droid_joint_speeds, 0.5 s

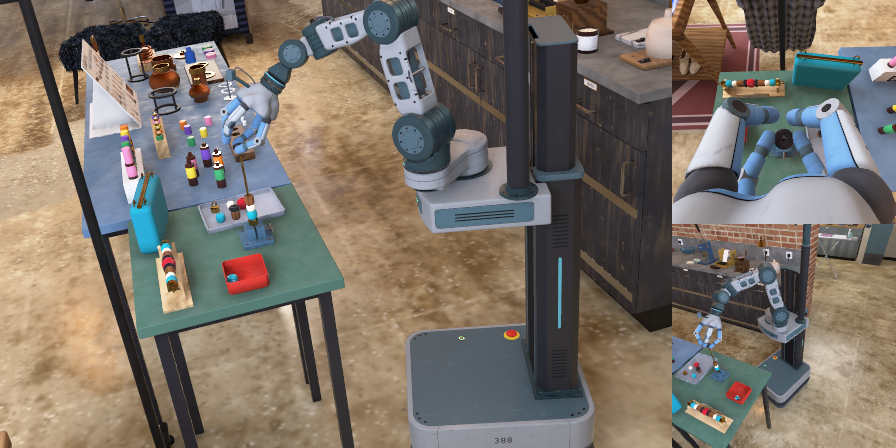R joints -58 92 6 110 -38 26 113, 618 50 286, 68 20 -70, -28 -82 -50, 32, tips 0 -21 154, 17 0 153, 0 30 157, -30 0 157. Torso joints 569. Base. Camera 173 1872 1013, 10 -87 -47, -99 -5 -12

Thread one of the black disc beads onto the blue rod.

[-0.13, 0.11, 0.30, 0.16, 0.11, -0.38, -0.28, 0.89, 0.000, 0.000, 0.000, 0.000, 0.000, 0.000, 0.000, 0.000, 0.000, 0.000, 0.000, 0.000, -0.004, 0.000, 0.000, 0.000]
